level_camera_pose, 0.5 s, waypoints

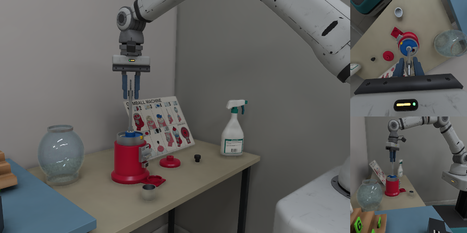R -135 102 853, 0 100 0, -97 0 -25, 23. Camera 372, 1 19 98, 100 -3 0
R466525463500600500403500475023

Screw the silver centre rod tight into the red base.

R466526463499600500422500437009
